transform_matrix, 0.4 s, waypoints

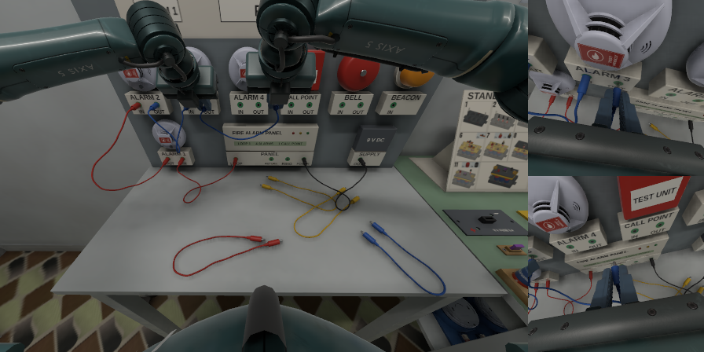R 531 -26 277, 70 0 -71, -1 -100 -1, 12. L 595 156 250, 71 1 -71, 0 -100 -1, 12. Base. Head 0 40. Camera 115 0 413, 77 0 -64, 0 -100 0
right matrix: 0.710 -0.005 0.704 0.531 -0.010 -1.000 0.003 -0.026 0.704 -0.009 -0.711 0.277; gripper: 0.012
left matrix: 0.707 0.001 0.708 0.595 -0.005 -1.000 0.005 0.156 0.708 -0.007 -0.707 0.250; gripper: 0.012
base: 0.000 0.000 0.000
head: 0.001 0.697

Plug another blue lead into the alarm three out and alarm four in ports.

right matrix: 0.711 -0.006 0.703 0.531 -0.010 -1.000 0.003 -0.026 0.703 -0.009 -0.711 0.278; gripper: 0.006
left matrix: 0.704 -0.001 0.710 0.609 -0.006 -1.000 0.004 0.156 0.710 -0.007 -0.704 0.250; gripper: 0.000
